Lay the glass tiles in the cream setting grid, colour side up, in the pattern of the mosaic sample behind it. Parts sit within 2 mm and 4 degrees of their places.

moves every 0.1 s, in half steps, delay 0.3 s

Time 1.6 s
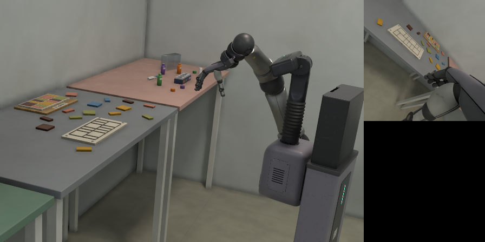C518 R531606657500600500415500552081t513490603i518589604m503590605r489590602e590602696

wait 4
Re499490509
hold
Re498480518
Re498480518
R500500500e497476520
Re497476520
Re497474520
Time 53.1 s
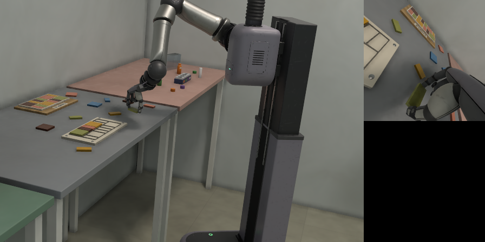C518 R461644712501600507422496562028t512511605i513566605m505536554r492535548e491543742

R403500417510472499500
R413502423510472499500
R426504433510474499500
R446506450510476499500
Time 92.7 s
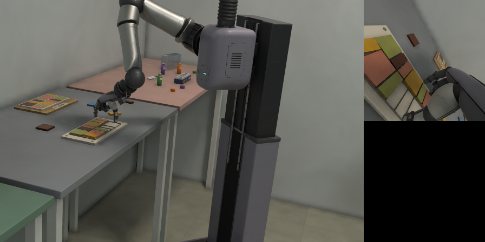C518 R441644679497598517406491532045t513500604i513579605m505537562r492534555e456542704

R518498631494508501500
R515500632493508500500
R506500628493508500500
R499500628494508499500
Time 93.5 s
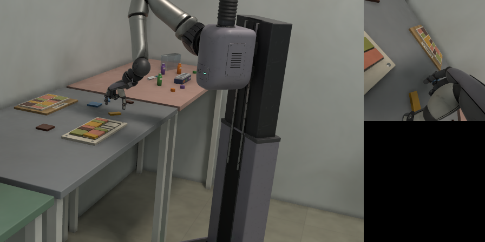C518 R443643721498599510409494541045t513500604i513579605m505537562r492534555e463535739

R534500631496508500500e527466498
R533498630496510500500e516472486
R525498631496510500500e506484490
R521502630497508498500e501498498
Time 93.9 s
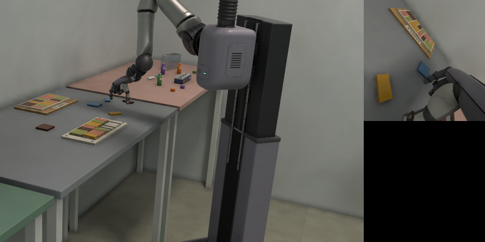C518 R446644742498600506411496545045t513500604i513579605m505537562r492534555e472530749

R517510621495508497500e497512512
R515518605495508497500e494524522
R511528575496508500500e485534524
R506532548497506501500e485538524
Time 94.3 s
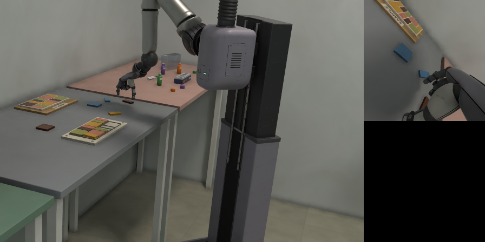C518 R450644763499600503413497549045t513500604i513579605m505537562r492534555e474527748

R503526523e488528516
hold
R502504501500500500500
hold
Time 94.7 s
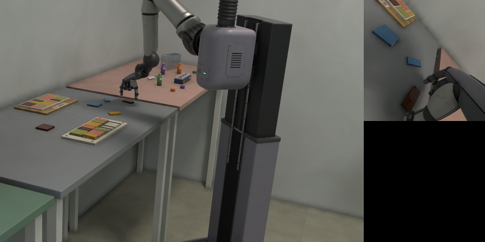C518 R451648775500600501415499552045t513500604i513579605m505537562r492534555e473531752

hold
hold
R498510496t500506500i500495500
R498520496498502499500
R498522496t500505500i500496500
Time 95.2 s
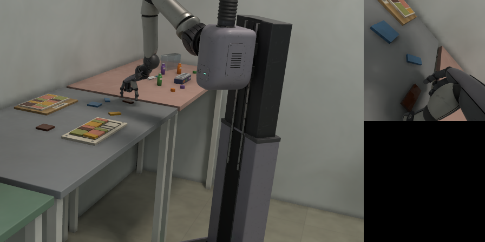C518 R452650776500600500415500553045t513500604i513579605m505537562r492534555e472533753

R499516497t500504500i500495500
R499508497500500500500t500504500
R499504497t500504500i500495500
Rt500504500i500495500
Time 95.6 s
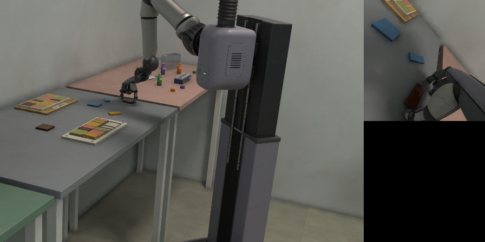C518 R451652776500600500415500553037t513505604i513574605m505537562r492534555e471535754

R501502498t500504500i500495500
Rt500499500i500498500
Rt500504500i500495500
Rt501509499i501491499m500500497r500500498
Rt501514499i501487498
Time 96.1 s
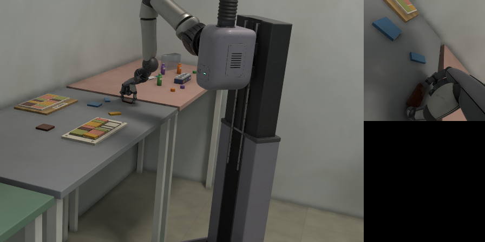C518 R451653776500600500415500553031t512509604i513568605m505537562r492534555e471537754

Rr500500497
R502496497t500514499i501486498m500500497
R501478494r500500498
R499458486502498501500t501513498m500500497r500500498
R497446463504496500500m500500497r500500498
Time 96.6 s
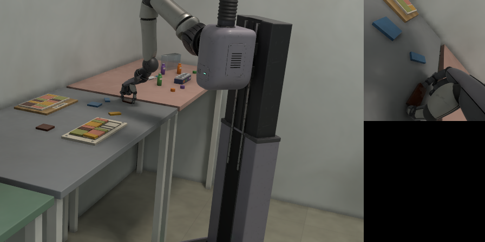C518 R451653776500600500415500553028t513511604i513567605m505537559r492534553e471537754

R495448436506494501500
R490460405507492500500m500500498r500500498
R487474384507492500500
R481484371507492500500m500501498r500501498
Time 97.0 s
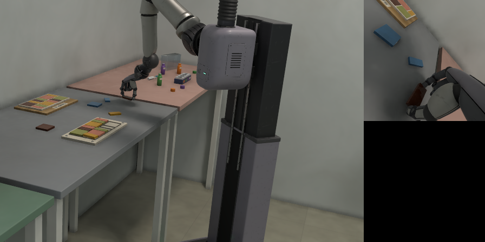C518 R451648773500600501415499552028t513511604i512567605m505537555r492534550e471532751

R479492365507492500500
R473498364506492501500
R472500363506492501500
R476500359506492501500t500513498r500501499
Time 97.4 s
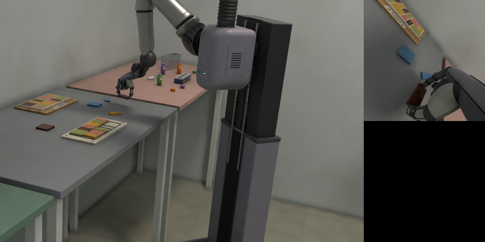C518 R448643755500600505413497549028t513511604i512567605m505537553r492535548e468527737

R486500355506492501500e501502369
R499500356507492500500e513504367
R509500360507492500500e525504372
R507500363507492500500
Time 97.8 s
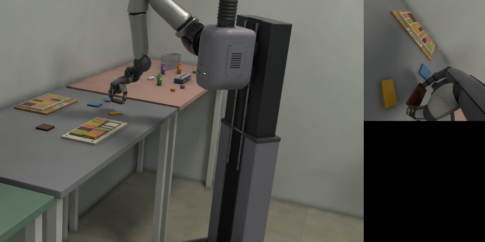C518 R443643734498600509411495545028t513511604i512567605m505538553r492536547e463527717

R501498365506492501500
R493498362506492501500
R492500361506494501500e551506414
R490500360506492501500e524510454
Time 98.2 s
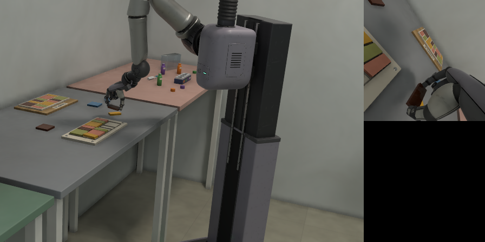C518 R443643712498599513409493540028t512511604i512567605m505538553r492536547e466528696

R490500363506492501500e504514479
R491502377507492500500e499518483
R492502394506494499500e493522484
R496504422506494499500e489524491
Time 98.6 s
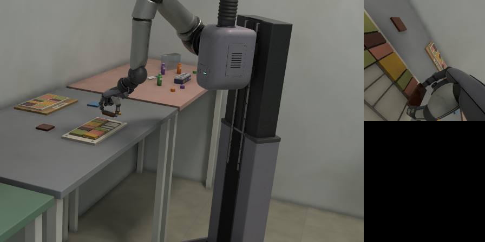C518 R442643689496598517407490536028t512511604i512567605m505538553r492536547e474529681

R498504450504494500500e485520498
R499504476e487516502
R500502488
hold
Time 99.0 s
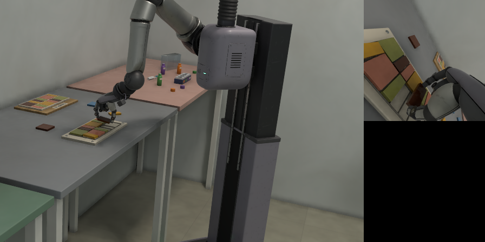C518 R440644673496598521406489532028t512511604i512567605m505538553r492536547e473532678

hold
hold
hold
hold
hold
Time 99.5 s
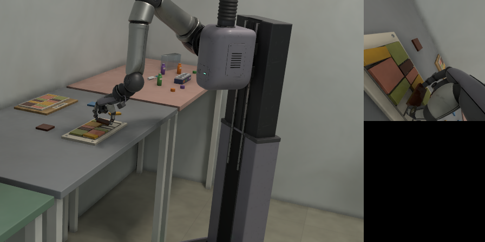C518 R440645671495598521405489530028t512511604i512567605m505538553r492536547e472534679

R499498502
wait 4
R504514500499500502500
R509526501
R509532501
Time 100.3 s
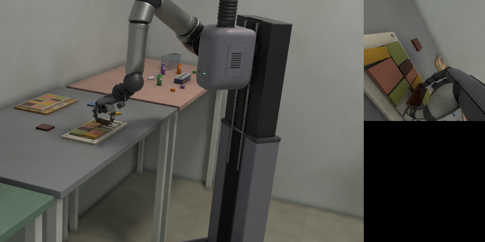C518 R440644671495598521405489530028t512511604i512567605m505538553r492536547e472534679

R506526499499500502500
R505516496
R506506494
R506502494
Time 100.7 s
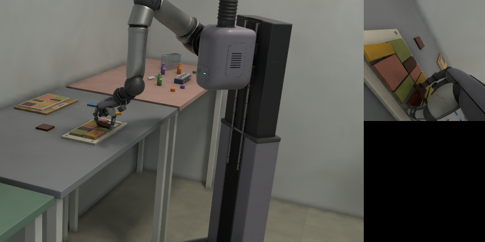C518 R441648671495598521405488530028t512511604i512567605m505538553r492536547e471536677

hold
hold
hold
R504500498t501506500i501493500
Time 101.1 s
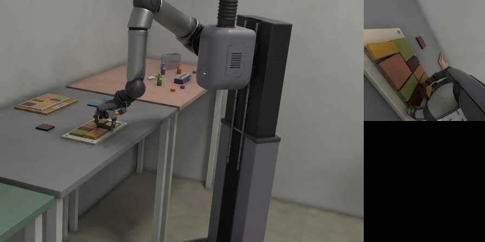C518 R441650671494598521406488531028t512512604i512567605m505538553r492536547e471538676

Rt500499500i500499500
R504500498499500497500t500498500i500501500
Rt500497500i500502500
Rt500496500i500502500
R501496498t500492500i500506500m500499502r500499502
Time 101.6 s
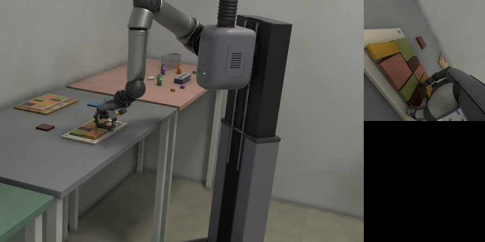C518 R441650671494598520406488531030t512511604i512569605m505538553r492536547e471538676

R497486501498496499500t501491500i501509500m500499506r500499504
R489472503498492499500m500498506r500498505
R470466519497482498500i501503500m500500505r500499505
R448466539495472497500i500499500m500500504r500499504
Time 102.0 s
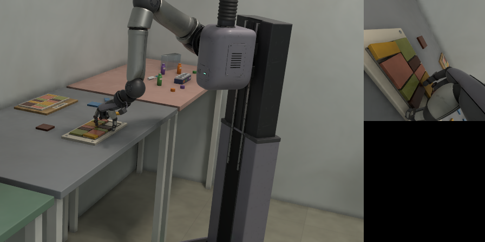C518 R441650670495598520405489531038t512505604i512575605m505537554r492535548e471538676

R431474570494466494500r500500503
R426482598494462494500m500500502
R436490616493462493500
R451494625493462493500
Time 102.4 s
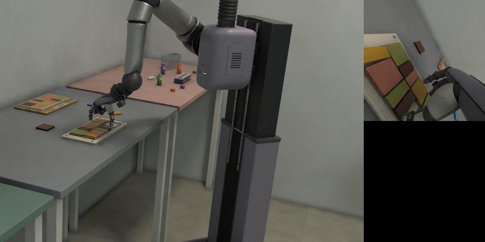C518 R436645674494598518403491521045t513500604i513579605m505536561r492534554e470533681

R473498629493462493500
R490498627493460496500
R511500627493460496500e502502691
R528500623493460496500e526504694
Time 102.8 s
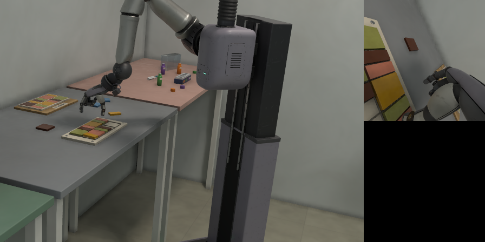C518 R425643691495599513400495501045t513500604i512579605m505536562r492534555e465529699

R550502618491460495500e548508689
R565506608493460493500e566514675
R576514591493460493500e570520649
R577522569494462494500e562524613
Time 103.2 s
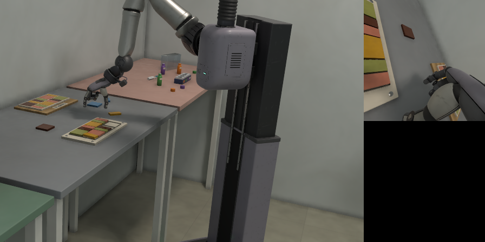C518 R426643712496600508402497479045t513500604i512579605m505536562r492534555e464529728

R567532539494464494500e537530574
R552534515496470495500e513530541
R532526501498478496500e500524519
R515514498e498514508
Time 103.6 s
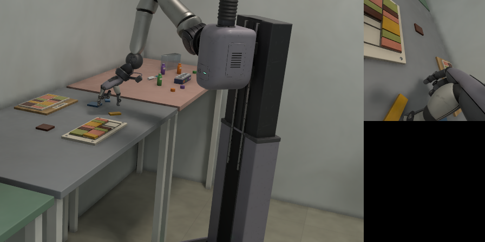C518 R438645727498600502409499459045t513500604i512579605m505536562r492534555e474531753

Re497506501
R501500498
hold
hold
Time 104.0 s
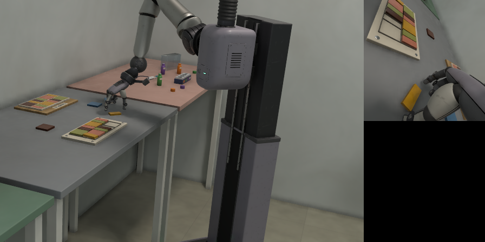C518 R443649727500600500414500449045t513500604i512579605m505536562r492534555e476535759

R499510497t500506500i500496500
R498520496498500499500e484520499
R499522494i500496500e482520496
R499516497t500504500i500496500e484514492
R499508497t500504500i500496500
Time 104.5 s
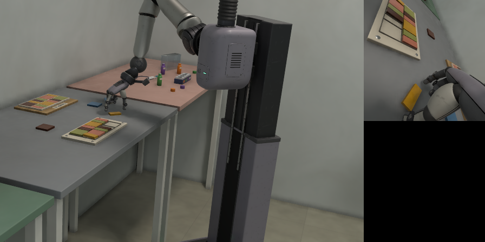C518 R443650727500600501414500448043t513501604i512578605m505536562r492534555e475535758

R501504498t500504500i500496500
Rt500504500i500495500
R501502498t500504500i500495500
Rt500504500i500495500
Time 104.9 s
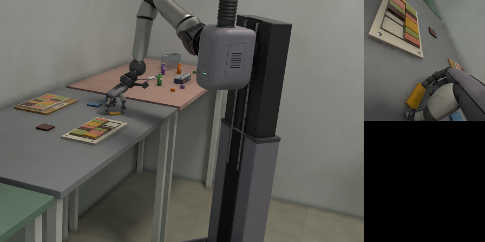C518 R443653727500600500414500448034t513507604i513572605m505536562r492534555e473538758

Rt500502500i500497500
Rt501507499i501492499m500500499r500500499
Rt501512499i501488499m500500497r500500497
Rt501513499i501487499
R501496498t500514498i501486498m500500497
R500480496502504501500m500500497r500500498
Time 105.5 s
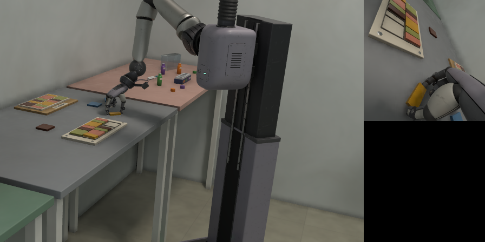C518 R443653727500600500414500448029t512511604i512568605m505536562r492534555e472538757

R500458488503510502500t501513498r500500498
R501446468504522505500m500500497r500500498
R500446446506532506500
R500460420507540507500m500500498r500500498
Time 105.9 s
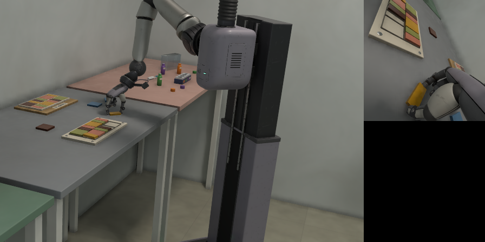C518 R443653727500600500414500449027t512512604i512567605m505536558r492534552e472538757

R498474405510542506500
R499488394510544506500m500501498r500501498
R503496389510544506500
R505500388509544508500
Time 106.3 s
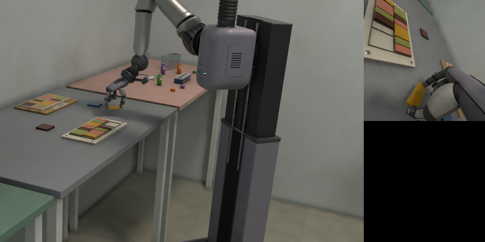C518 R442645720497600502408498462028t513512604i512567605m505536555r492534550e470529745

R506500387509544508500
R506500387509544508500t500514498r500501499
R505500388509544508500e517516365
R505502397509544508500
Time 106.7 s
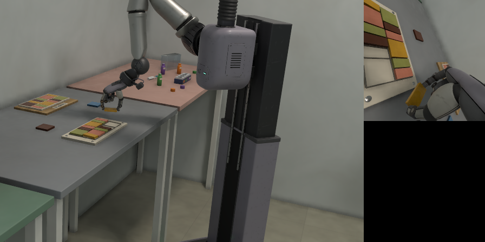C518 R441643704495599509401496485028t513512604i512567605m505537553r492535548e463528719

R506504410509544505500
R505506435507542504500
R506506456505536503500
R504504479505524503500
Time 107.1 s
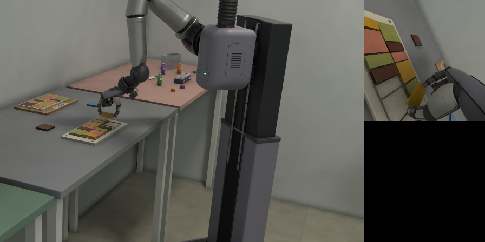C518 R441643686493598516401492508028t512512604i512567605m505537553r492536547e465530697

hold
R501500498
R501500498500502500500
hold
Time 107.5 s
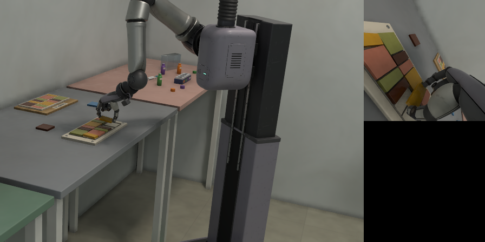C518 R442644678495598521405489528028t512512604i512567605m505537553r492536547e466534687

hold
hold
R503512502499500502500
R507524504
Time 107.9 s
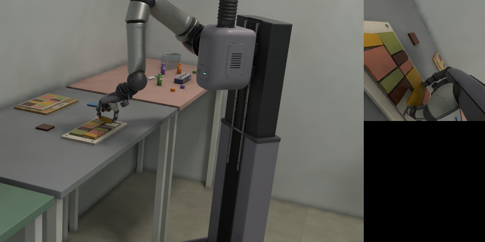C518 R442645677495597522405488530028t512512604i512567605m505537553r492536547e466534686

R507530504499498502500
R506526501
R505516496
R507506493
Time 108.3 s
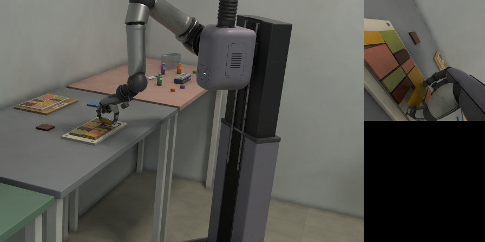C518 R442647678495598521405488530028t512512604i512567605m505537553r492536547e466535686

R505500491
R506498494
hold
hold
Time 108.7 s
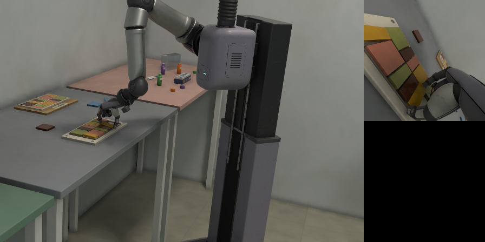C518 R443650677494598521405488530028t512512604i512567605m505537553r492536547e465538684

Rt501509499i502489499
R504500498498500499500t500503500i500496500
R504500498499500497500t500499500i500501500
Rt500497500i500501500
R503498499499500497500t500496500i500502500
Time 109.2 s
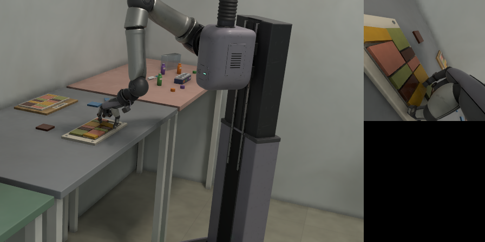C518 R443650677494598521405488530028t512513604i512568605m505537553r492536547e465538684

R501496498t500495500i500503500
R498486499498500499500t500490500i500509500m500499504r500499504
R488474497497500501500t501491500i501508500m500500505
R464466494494502499500i501504500m500500505r500499505
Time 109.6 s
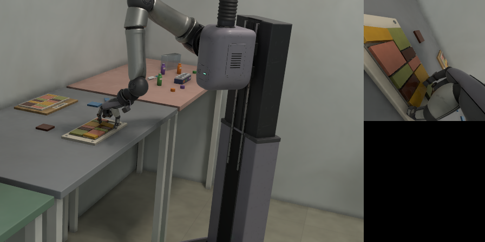C518 R443650677495598521405489530032t512510604i512572605m505537553r492536547e465538684

R434466490491502499500m500500505r500499505
R399474485489502498500i500499500m500500504
R373482481488500497500m500500503
R358490476488500497500r500500501
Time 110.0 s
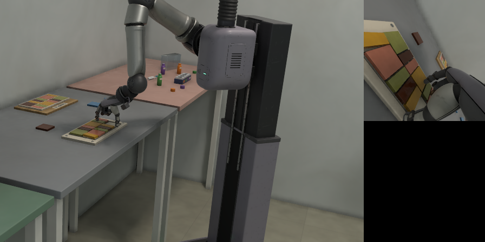C518 R442647676496598519405490530045t512501604i513580605m505537558r492535551e465536686

R353494475488500497500
R350498476487500499500
R352502477487500499500
R365510478487500499500
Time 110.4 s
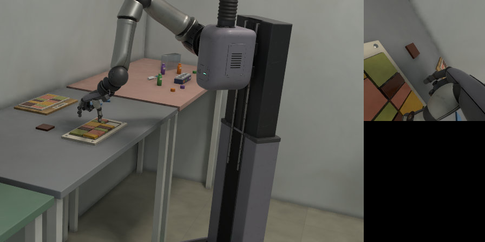C518 R424644673498599513405494531046t513500604i513579605m505537562r492534555e462536693

R383518480488500500500
R417528486488500500500
R447532491490500501500
R474526496493500500500
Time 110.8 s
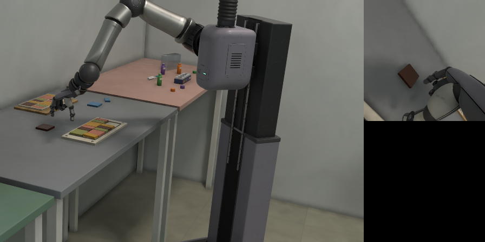C518 R400644669500600506405498532046t513500604i513579605m505537562r492534555e456544697

hold
hold
hold
hold
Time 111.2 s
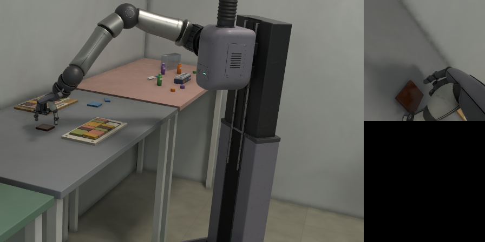C518 R389649667500600501405500532046t513500604i513579605m505537562r492534555e453554698

hold
hold
R504496498
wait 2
R504498498
hold
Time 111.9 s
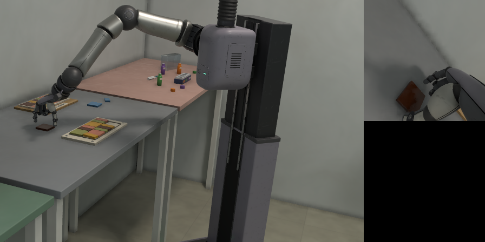C518 R388650667500600500405500532046t513500604i513579605m505537562r492534555e452555698

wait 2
R503508499t500506500i500495500
R503518499
R503522499t500505500i500495500
R503518499t500504500i500495500
Rt500504500i500495500
